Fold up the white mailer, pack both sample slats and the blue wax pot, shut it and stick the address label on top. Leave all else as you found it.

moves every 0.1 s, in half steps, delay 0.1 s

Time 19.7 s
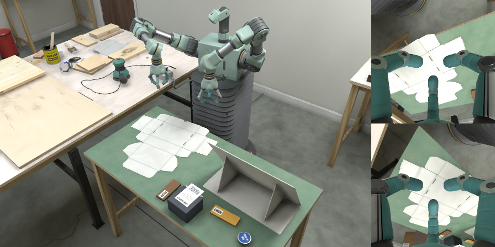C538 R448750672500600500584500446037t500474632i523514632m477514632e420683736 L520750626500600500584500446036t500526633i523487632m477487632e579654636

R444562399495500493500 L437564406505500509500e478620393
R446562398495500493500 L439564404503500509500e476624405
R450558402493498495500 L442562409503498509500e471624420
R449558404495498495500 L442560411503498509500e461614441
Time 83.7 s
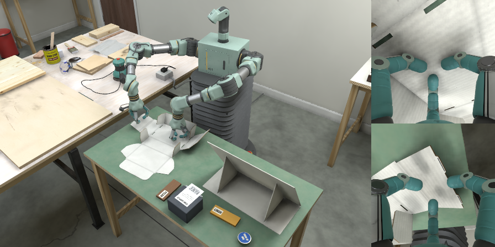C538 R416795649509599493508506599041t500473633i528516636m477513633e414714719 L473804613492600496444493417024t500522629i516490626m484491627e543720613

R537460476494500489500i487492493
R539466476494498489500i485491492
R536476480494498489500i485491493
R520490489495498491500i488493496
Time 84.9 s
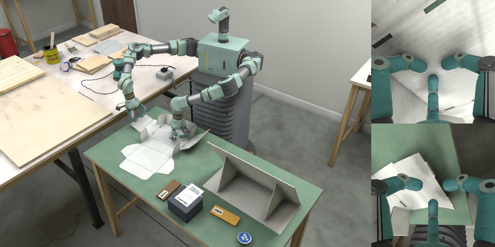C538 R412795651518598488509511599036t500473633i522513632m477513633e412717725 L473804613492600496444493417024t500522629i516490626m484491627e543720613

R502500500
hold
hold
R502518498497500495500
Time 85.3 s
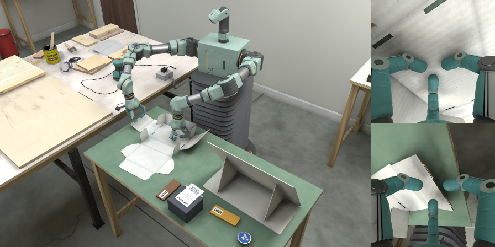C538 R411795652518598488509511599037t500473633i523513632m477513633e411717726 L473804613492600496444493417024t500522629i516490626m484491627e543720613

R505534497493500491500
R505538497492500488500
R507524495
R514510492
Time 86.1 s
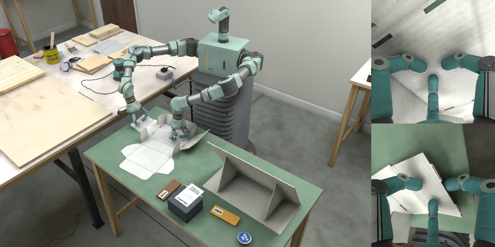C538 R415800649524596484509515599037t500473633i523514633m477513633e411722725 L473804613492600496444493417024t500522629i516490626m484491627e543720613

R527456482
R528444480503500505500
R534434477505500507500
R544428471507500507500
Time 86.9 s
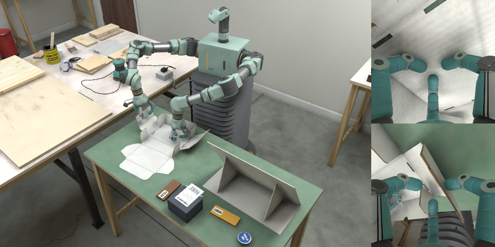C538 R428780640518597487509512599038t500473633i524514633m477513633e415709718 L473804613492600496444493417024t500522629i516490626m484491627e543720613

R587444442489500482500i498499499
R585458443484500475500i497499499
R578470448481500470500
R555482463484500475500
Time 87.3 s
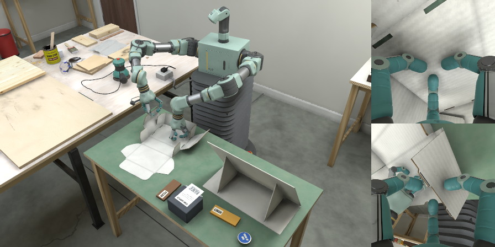C538 R443771630528594481510517598037t500473633i524514633m477513633e418707712 L473804613492600496444493417024t500522629i516490626m484491627e543720613

R532490477489500484500i498499499
R502498498498500498500
R477506514505500509500e502486502
R447514536515500521500
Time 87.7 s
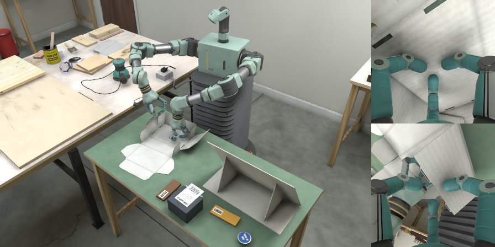C538 R448770627536590476512522597036t500473633i522513632m477513633e418710711 L473804613492600496444493417024t500522629i516490626m484491627e543720614

R424524552519500530500
R410532562523500532500i501500501
R410534562519500530500
R429510549516500523500
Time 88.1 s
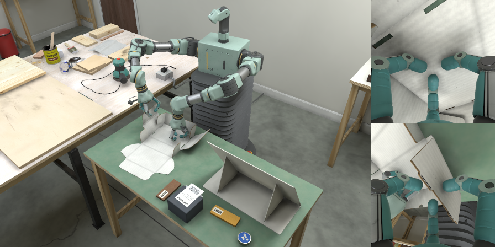C538 R435774636521597485509513599036t500473633i522513632m477513633e418705713 L473804613492600496444492417024t500522629i516490626m484491627e543719613

R454474533511500516500
R482430511508500512500i501501500
R500406500507500509500
R509422493
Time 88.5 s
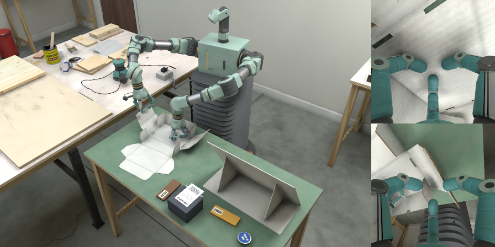C538 R426769641512599492508507599036t500473633i523513633m477513633e418701716 L473804613492600496444493417024t500522629i516490626m484491627e543719613

R509456495
R504486499
hold
hold
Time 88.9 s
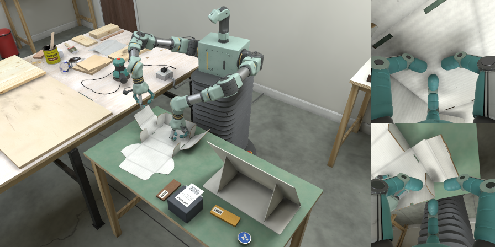C538 R427762641510599493508506600037t500473633i523513633m477513633e421695715 L473804613492600496444492417024t500522629i516490626m484491627e543720614

hold
R517512509497520504500t500493502i507504503m493504503
R531524520495540507500t500490508i514508513m485508513
R544534530494554511500t500483514i512507512m488507512
R545536532492558513500i510506510m489506510
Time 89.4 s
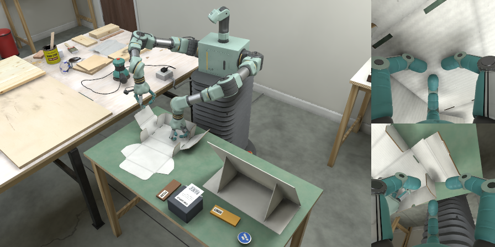C538 R429763642508599491517507598049t500468635i529517637m472516637e420695717 L473804613492600496444493417024t500522629i516490626m484491627e543719613

R545542532492558513500t500492506
R547548532492558513500t500497502
R556548538488552512500e500502502
R568546544481542515500t500499499
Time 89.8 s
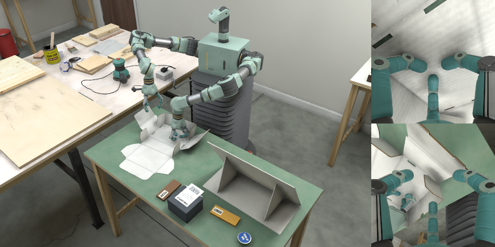C538 R436770647496599486548514587073t500456647i539523647m461522647e418696721 L473804613492600496444492417024t500522629i516490626m484491627e543720613

R576542552475526518500
R578542552470512521500
R559546534471504517500
R533548510477500514500
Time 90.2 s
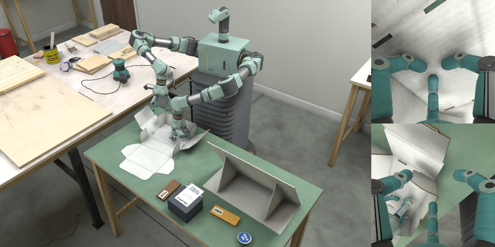C538 R446777654484596477560528575074t500455646i539523647m461522647e418696721 L473804613492600496444493417024t500522629i516490626m484491627e543720613

R503538482486500508500
R484522465493500503500
R476504461
R479492470t500504497i496498496m504498496
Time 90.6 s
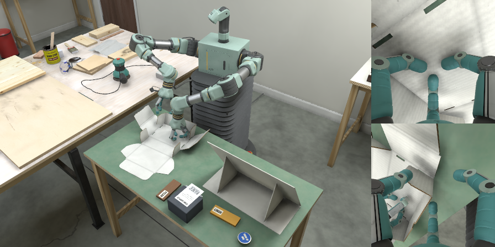C538 R450785654476591465558542570074t500455646i539523647m461522647e418701717 L473804613492600496444493417024t500522629i516490626m484491627e543720614

R485472491504500499500t500509492i490494486m511494487
R490452512509500495500t500512488i490494486m511494487
R482422521514500492500t500512489i491494490m510494490e502448545
R476406520516500489500t500509493i497498496m503498495e503442551
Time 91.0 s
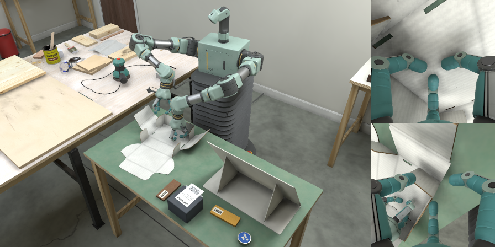C538 R448783651477591466558541570059t500461641i531518639m468519640e418699718 L473804613492600496444493417024t500522629i516490626m484491627e543720614

R480422511514500490500i496498499m503498498e506454538
Ri496498500m504497500e503478519
R498488502t500501502i499500500m501499500
Rt500499502i492495496m509495496
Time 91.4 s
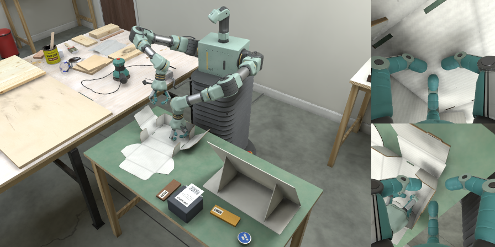C538 R444770655482595473560532573042t500472633i525515632m474515632e418691726 L473804613492600496444492417024t500522629i516490626m484491627e543720614

Rt500496501i499499500m501499500
Rt500501499
R492494476503508496500t500502498
R474486437508520491500
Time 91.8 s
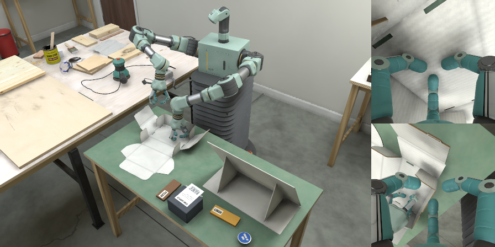C538 R444769655482595474560531573037t500470634i521512632m478512632e418691726 L473804613492600496444493417024t500522629i516490626m484491627e543720614

R459478398513532484500
R450474376515538482500
R451482374513538482500
R451498380513536482500
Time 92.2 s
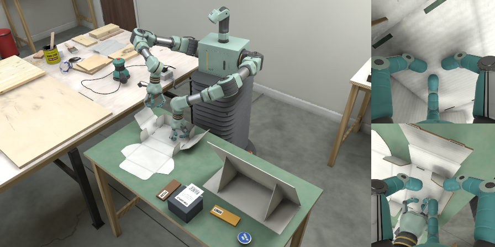C538 R438766641486598483573522565037t500473632i523513632m477513633e422692715 L473804613492600496444493417024t500522629i516490626m484491627e543720614

R454528391511534484500
R458560402511530486500
R465586421508524489500
R475596443505518493500
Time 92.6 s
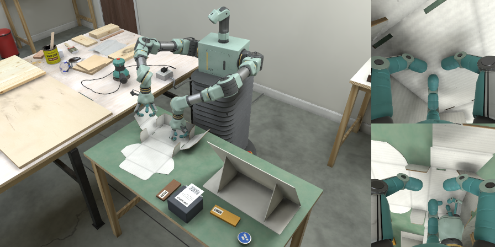C538 R430770623494600493586509550037t500473632i523513632m477513633e430699696 L473804613492600496444493417024t500522629i516490626m484491627e543720614

R484592465t500506500i496498500m505498500
R493586481500506500500
R499574492i496498500m505498500
R505558495t500503500i496498500m504497500
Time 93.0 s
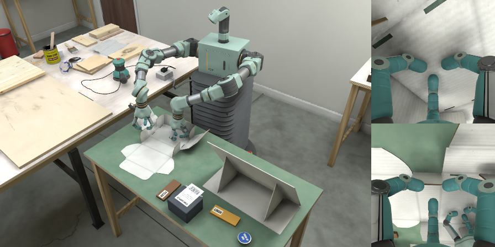C538 R427785615497600496590504543030t500477632i520512633m480512633e435712686 L473804613492600496444493417024t500522629i516490626m484491627e543720614

R508548499t500499503i496498500m504497500
R512544502t500497506i501500500m504497500
Ri502501500m505497500
Rm505497500
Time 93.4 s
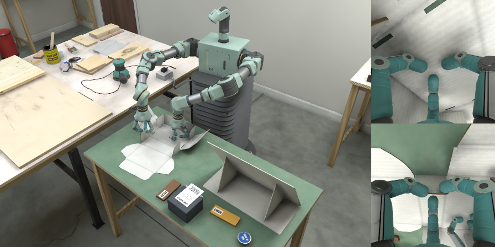C538 R427789613496600493590507542020t500483624i517510633m485509633e435715685 L473804613492600496444492417024t500523629i516491626m483491627e543720614

Rm505497500
R505528505t500492506m505497500
Rm505497500
Rm505497500
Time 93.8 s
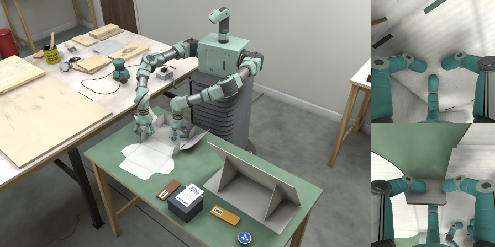C538 R428795614497600496590505543021t500478633i519511633m490506633e435718684 L473804613492600497444493417024t500522629i516490626m483490627e543720614

Rm505497500
Rt500510496i490495494m508495492
Rt500518491i481489486m516491483
R502498500t500522487i475486479m521488475
